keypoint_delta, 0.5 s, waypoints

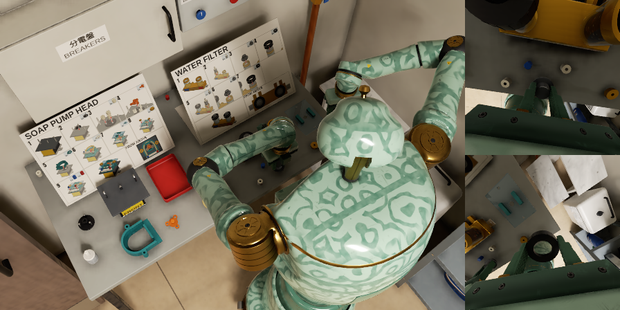R 325 1363 881, 1 100 -1, 98 0 19, 56. L 121 1459 742, 0 100 -1, 87 1 49, 26. Base. Camera 1502, -2 88 47, 100 2 0

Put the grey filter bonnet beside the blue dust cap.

R500500500510500502490500498 L500519500477500488522500513 B500500500
